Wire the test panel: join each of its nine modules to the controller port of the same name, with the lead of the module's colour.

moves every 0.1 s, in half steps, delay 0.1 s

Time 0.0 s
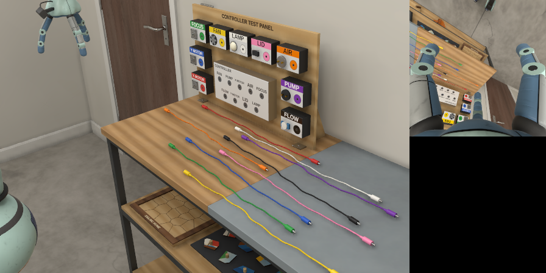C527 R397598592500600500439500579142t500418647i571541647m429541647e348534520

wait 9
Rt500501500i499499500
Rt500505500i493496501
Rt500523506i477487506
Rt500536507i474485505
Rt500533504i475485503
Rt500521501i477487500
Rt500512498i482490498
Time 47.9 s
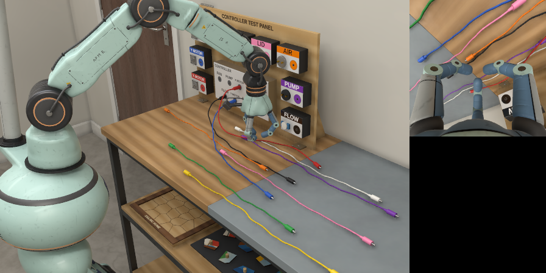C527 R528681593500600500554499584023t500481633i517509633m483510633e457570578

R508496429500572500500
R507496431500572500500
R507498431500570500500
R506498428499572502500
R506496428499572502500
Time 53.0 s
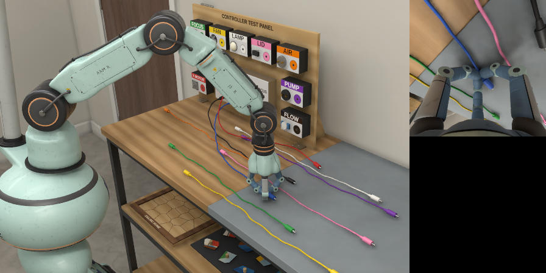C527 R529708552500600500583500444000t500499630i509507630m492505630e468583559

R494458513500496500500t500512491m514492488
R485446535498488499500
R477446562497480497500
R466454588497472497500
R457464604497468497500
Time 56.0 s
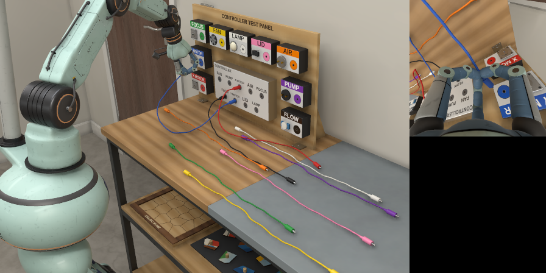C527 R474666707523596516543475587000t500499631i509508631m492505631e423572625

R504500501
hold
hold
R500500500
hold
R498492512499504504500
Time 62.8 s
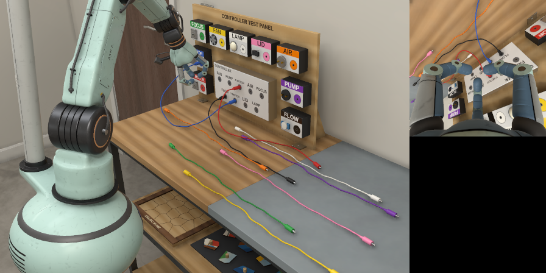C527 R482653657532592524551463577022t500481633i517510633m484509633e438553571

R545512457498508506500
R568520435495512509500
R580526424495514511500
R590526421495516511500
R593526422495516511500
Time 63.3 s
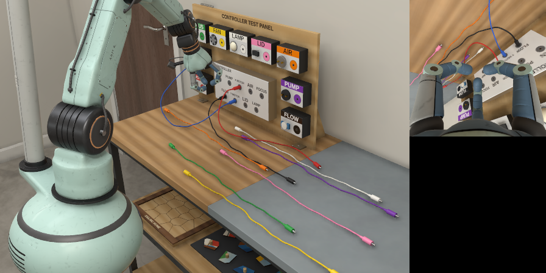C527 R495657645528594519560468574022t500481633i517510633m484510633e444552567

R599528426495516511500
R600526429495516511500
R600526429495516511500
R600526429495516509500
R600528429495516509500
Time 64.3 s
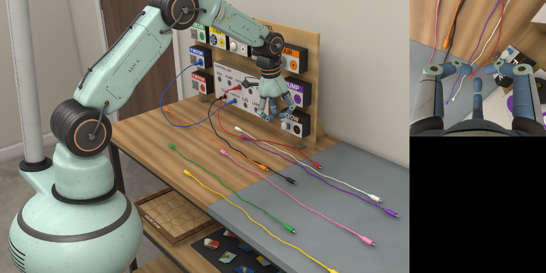C527 R546671606511599504583489555022t500481633i517510633m484510633e477570561

R605530440497516510500
R600532447495514509500
R573534462496510507500
R543532478499506504500
R517518493
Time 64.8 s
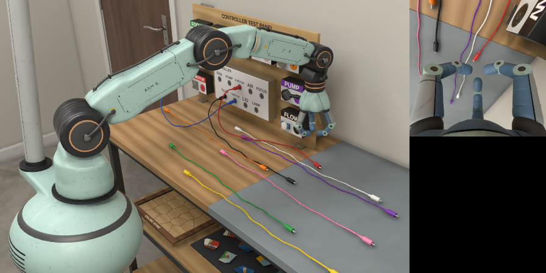C527 R573680589500600500591500542022t500481633i517510633m484510633e496597556

R504506499501502498500
hold
hold
hold
hold
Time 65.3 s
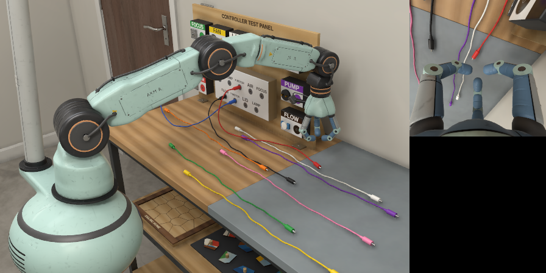C527 R576683588500600500591500540022t500481633i517510633m484510633e497601556

R502498501
hold
hold
hold
R499522504
R495548509500502500500
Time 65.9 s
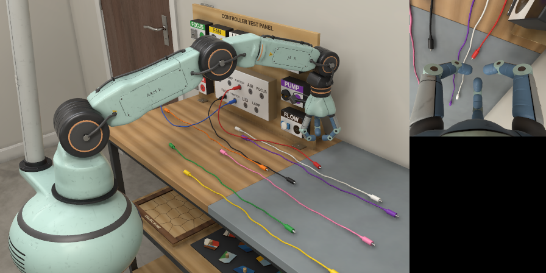C527 R576683588500600500591500540022t500481633i517510633m484510633e497601556

R494572513500504500500
R491584514500504500500
R495578509
R499558502
R500542500
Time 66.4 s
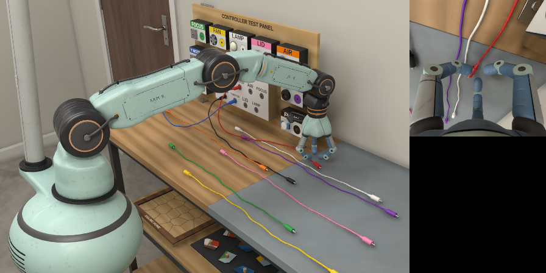C527 R574702591499600500592501538022t500481633i517510633m484510633e499610558

R500528500
R500514500
R500508500
hold
hold
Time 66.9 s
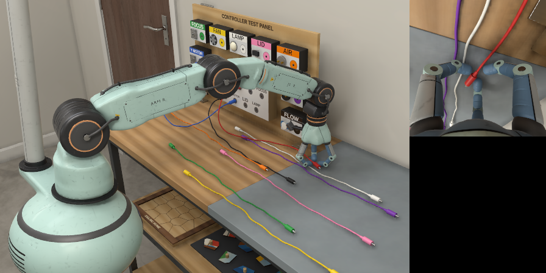C527 R574707591500600500592500538022t500481633i517510633m484510633e499615558

hold
Rt500505500i496497500m504497500
hold
Ri496497500m504497500
Rt500504500i495497500m505498500
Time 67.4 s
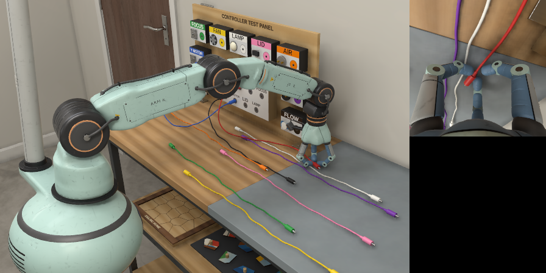C527 R574707591500600500592500538016t500484633i514508633m486508633e499615558

Rt500499500m500501500
Ri495497500m499500500
Ri495497500
Ri495497500m499500500
Ri495497500
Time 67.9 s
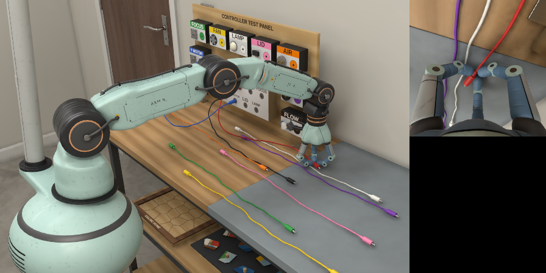C527 R574707591500600500592500538011t500484632i508504633m487508633e499615558

Ri495497500
Ri495497500
Rt500504498i495497496m505497497
Rt500512493i487493487m515491489
Rt500518487i481488476m522487480
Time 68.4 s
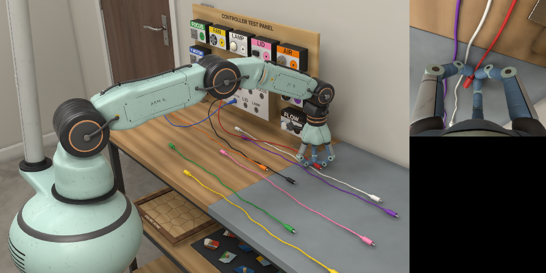C527 R574707591500600500592500538006t500484632i502501633m488507632e499615558

Rt500518488i480488477
Rt500515490i482490481m517491485
Rt500512493i484491486m514492489
Ri484490485m515492488
Rt500513492
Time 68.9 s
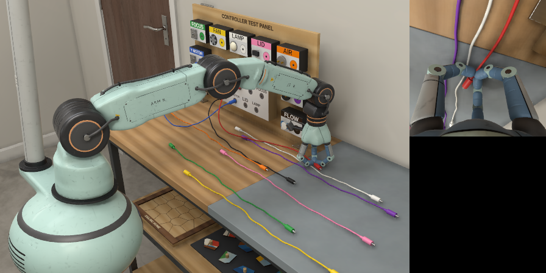C527 R574708591500600500592500538000t500487631i501501631m492505631e499615558

Ri483490484
Rm515491487
R500496500t500515490i481488480m518490484
R500480500t500517488i479487477m520488481
R492460504499498497500t500515489i480488479m518489483
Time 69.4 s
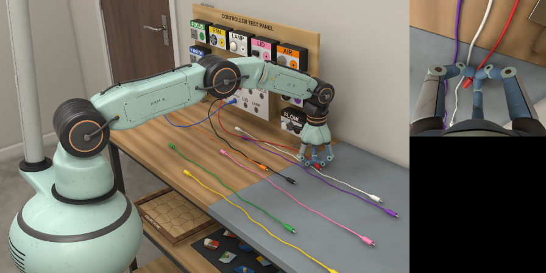C527 R574707591500600500592500538000t500488631i501501631m492505631e499615558

R471442514499492496500t500513491i483489483m515491486
R445436529498484493500
R417440543497474489500t500514490i481488481m517490484
R400450553498468487500t500515489i480488479m518489483
R392458556498466487500t500514491i482489483m516490486
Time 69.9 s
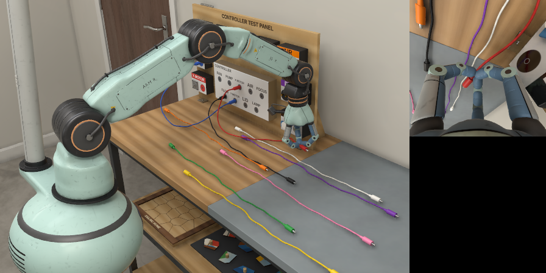C527 R561692598508600499585494552000t500488631i501502632m492505631e491591562

R393462561498466487500t500514490i481488481m517490484
R396462570500466487500t500513491i483489483m516491486
R402462578502464488500i482489483
R406462586504464487500
R412462588506466487500t500514490i482489482m517490485
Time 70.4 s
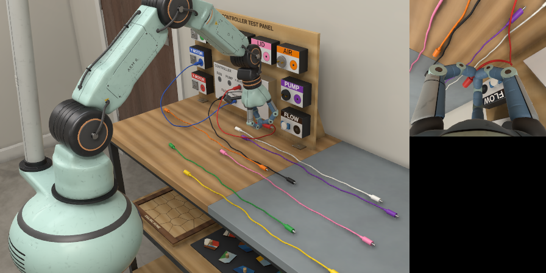C527 R533681618521598504562483577000t500488632i501502632m492505631e470569567

R416464589508466488500t500513491i482489483m516490486
R416464589508464488500
R415462591508464488500
R415462591509464490500
R413466590511464491500t500514490
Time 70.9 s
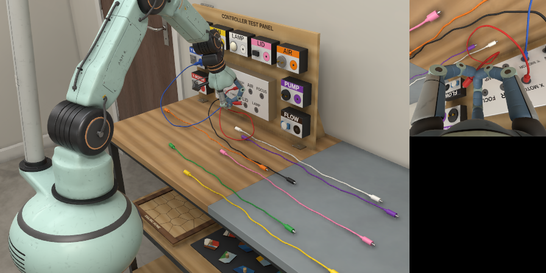C527 R510670643529594519531472591000t500488632i501501632m492505632e455560572

R413470590513464492500t500515489i481488480m518490483
R413472592514464494500t500514490i482489482m516491485
R414474593516464497500t500515489i481488480m518490483
R416476593516464497500t500517488i479487477m520488481
R420474596516462497500t500519486i477486474m522487478
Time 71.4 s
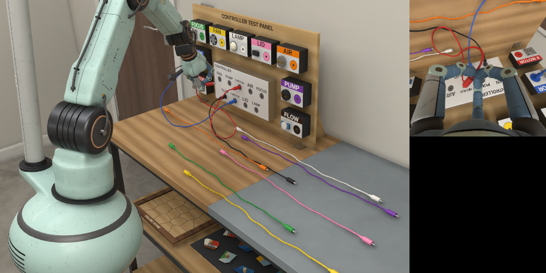C527 R486662669525588540497459591000t500488632i501502632m492505632e445559576

R429476601515464498500t500519485i477486473m522487477
R437478606516464501500i476486473
R449484610518464502500t500516487i478487476m521488480
R459498605518464503500t500514490i480489481m518490484
R469528587513468504500t500512491i483490484m516491487
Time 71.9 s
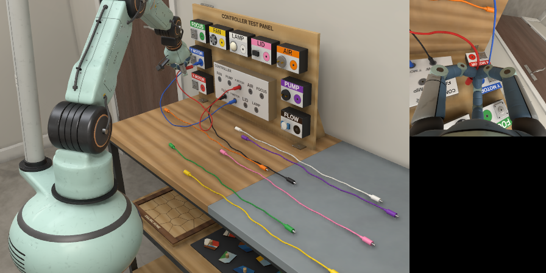C527 R468657698509581558467447578000t500490632i501501632m492504632e440566585

R477560566513472504500t500510493i486492488m513493490
R486596544511476504500t500510493i487492488m512493490
R498614527509480505500t500508495i490493492m509495494
R509614524509484505500t500505496i493495494m506497496
R517596526508488502500t500505497i494496495m505497497
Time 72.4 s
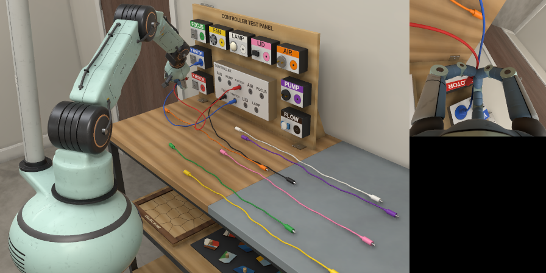C527 R463678712492575565452439564000t500488634i501502634m491505633e445586598

R523562528504492501500
R524528524
R515510513
hold
hold
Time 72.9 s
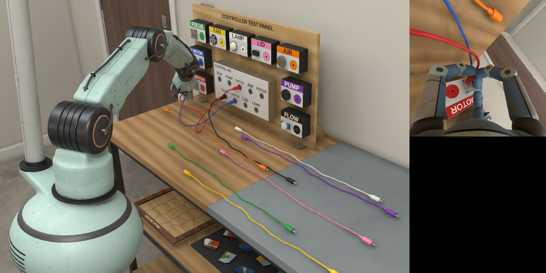C527 R467690718488574566450438560001t500488634i501502634m491505633e449603604

hold
R514500496504506499500
R526500491507512498500
R528500490505514497500i493495494m506496496
R524500491505512497500t500506496m507496495
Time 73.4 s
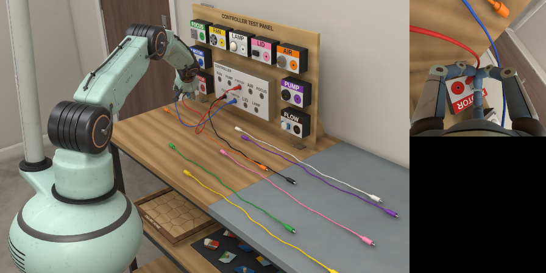C527 R471689717492572569453436561001t500488634i501502634m491505633e449601603

R516500495503508497500i492494493
R509502497503506499500t500507495i491494492m508495494
R508502502t500508495m509495494
R506502508t500508494i490493491m510494493
R505502510t500509494i489493490m510494492
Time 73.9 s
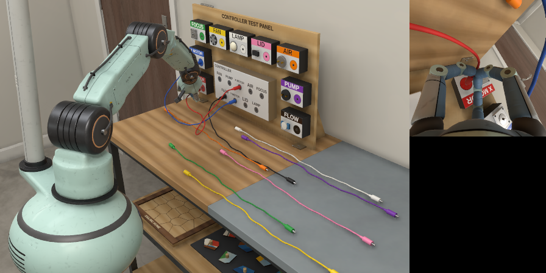C527 R475690716498570571455435562001t500488634i501502634m491505633e450600602

R505500510m511494492
R506500508t500510493i488492489m511493491
R506500506i487491488m512493491
R506500506t500511492i487491487m513493490
R507498504
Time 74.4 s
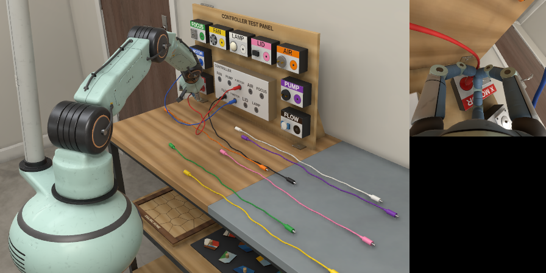C527 R476690718497570571455435562000t500488634i501502634m491505633e451603603

R510496503499496496500t500512492i485490486m514492489
R511492504501490490500t500512491i485490485m514491488
R511490504500486485500i484490484m515491487
R513492504501484484500t500513491
R515494505502488486500t500514490i483489483m516490486
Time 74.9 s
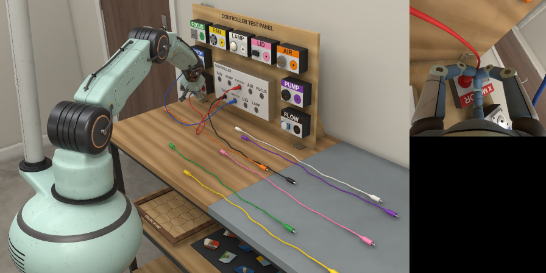C527 R477689719497571571446439558000t500488633i501502634m492505633e451604603

R517496507501492490500i482489482
Rt500515489i482488481m517490485
Ri481488481m518489484
Rt500516488i481488479m518489483
Ri480487479
hold
R509498505t500511491i488492486m513492488
R508498502t500501497i503500495m501499496
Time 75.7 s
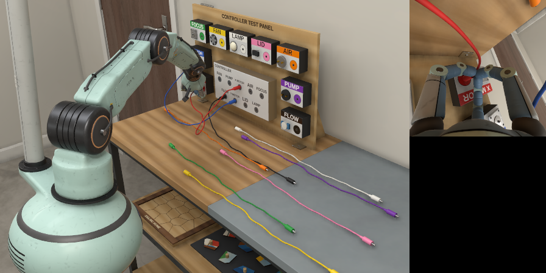C527 R478689719497571571440442555000t500488633i502502634m492505633e451605603

R506498502t500493500i514507499m493504500
R506496502t500492500i516507500m492504501
R501498498500498500500t500493500i515507502
R496496492t500497500i507503501
R493490483t500500501i501501500
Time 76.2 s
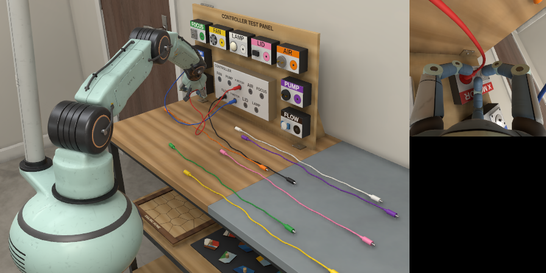C527 R479688719497570571439442555021t500481632i516509632m485509632e452604603

R489480474t500501500i498500500m499500500
R486460464498500499500
R484438457496498499500
R487414462493496496500
R496398472489494495500
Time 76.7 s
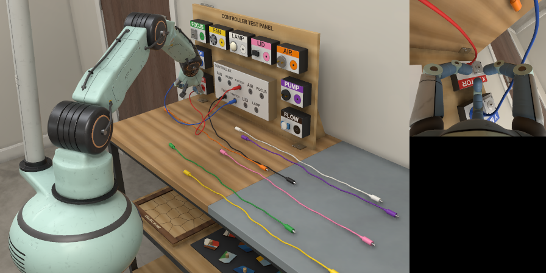C527 R476679711497571570439443555022t500481633i517510632m484509633e450590598

R511402472485492493500
R526416464482490492500
R542448446476488490500
R558480428474488490500
R569502415472486489500
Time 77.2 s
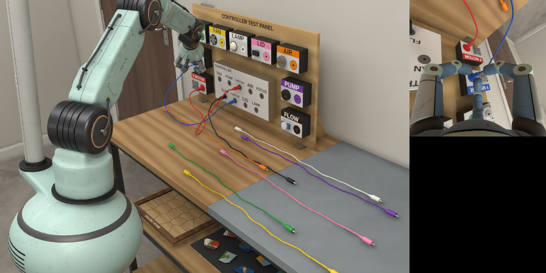C527 R478658703497579561432454556022t500481633i516510632m484509633e449575589

R573516406472486489500
R575522402471486491500
R574522404469486492500
R573524406469486492500
R573530406471486493500
